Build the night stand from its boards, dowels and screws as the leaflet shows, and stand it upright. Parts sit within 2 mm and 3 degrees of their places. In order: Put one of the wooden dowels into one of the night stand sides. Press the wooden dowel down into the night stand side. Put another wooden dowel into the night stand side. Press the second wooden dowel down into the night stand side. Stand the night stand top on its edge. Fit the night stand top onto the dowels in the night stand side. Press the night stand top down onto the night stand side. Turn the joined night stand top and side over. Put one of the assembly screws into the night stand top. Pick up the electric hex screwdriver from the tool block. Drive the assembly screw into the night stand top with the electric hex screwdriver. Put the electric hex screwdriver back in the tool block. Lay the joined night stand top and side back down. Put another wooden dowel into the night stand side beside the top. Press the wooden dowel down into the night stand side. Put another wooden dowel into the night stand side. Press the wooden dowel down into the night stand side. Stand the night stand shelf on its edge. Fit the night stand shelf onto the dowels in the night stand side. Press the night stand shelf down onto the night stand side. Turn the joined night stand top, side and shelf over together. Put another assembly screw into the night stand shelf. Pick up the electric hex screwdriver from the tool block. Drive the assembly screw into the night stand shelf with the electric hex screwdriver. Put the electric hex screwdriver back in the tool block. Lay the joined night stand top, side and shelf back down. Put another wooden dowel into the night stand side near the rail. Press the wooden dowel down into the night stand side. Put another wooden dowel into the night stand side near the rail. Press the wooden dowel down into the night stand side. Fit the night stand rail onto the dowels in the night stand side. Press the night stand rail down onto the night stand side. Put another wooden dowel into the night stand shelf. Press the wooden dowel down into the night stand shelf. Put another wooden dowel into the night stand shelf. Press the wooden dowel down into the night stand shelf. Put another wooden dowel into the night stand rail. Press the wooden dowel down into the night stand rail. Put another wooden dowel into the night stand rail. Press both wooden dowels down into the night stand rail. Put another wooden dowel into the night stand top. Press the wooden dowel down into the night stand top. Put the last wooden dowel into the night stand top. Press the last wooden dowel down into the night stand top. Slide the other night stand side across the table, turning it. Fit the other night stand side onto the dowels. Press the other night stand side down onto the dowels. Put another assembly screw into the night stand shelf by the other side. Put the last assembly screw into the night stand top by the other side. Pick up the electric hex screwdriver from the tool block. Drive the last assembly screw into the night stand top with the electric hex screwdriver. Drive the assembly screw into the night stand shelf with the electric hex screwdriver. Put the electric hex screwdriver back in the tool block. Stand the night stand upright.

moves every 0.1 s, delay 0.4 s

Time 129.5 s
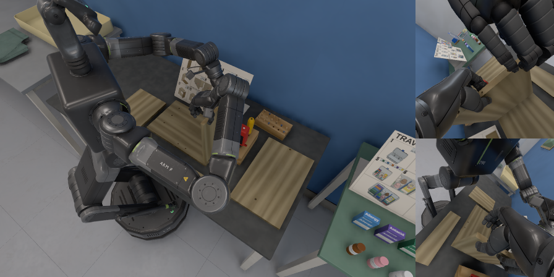C556 R492672386500600500419500559045t515517624i521577625m504577625r488578622l473579609e499650305 L511686411499600498429501571009t515469625i521443626m504445625r487448621l472449609e445662485

hold
L500505503500499501500
hold
L500504503
L500502504
L500500504i497530483l500501499
L500498503
L499496502
L499495502
L498494501
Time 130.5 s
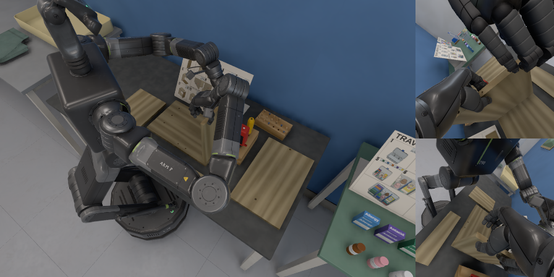C556 R492672386500600500419500559045t515517624i521577625m504577625r488578622l473579609e499650305 L511686411499600498429501571009t515468625i522443626m505445625r487448622l473448609e446662485

hold
hold
hold
hold
L499495500
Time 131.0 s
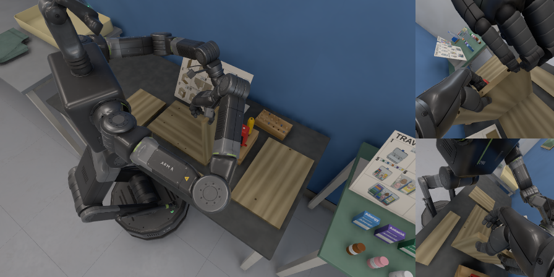C556 R493672386500600500419500559045t515517624i521577625m504577625r488578622l473579609e499650305 L512685412498600498429500570010t515469625i521443626m505445625r487448622l472449608e446661485

L499494501
L498494501
hold
L498495500
L498494501
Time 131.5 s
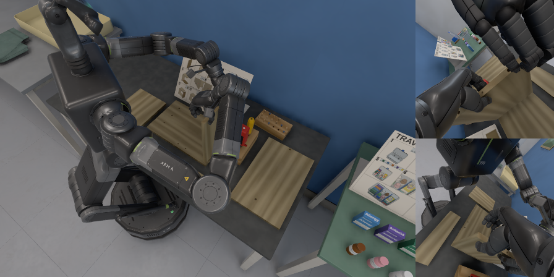C556 R493672386500600500419500559045t515517624i521577625m504577625r488578622l473579609e499650305 L512685411498600498429500570010t515469625i521443626m505445625r487448622l472449608e446661485

hold
hold
hold
hold
hold
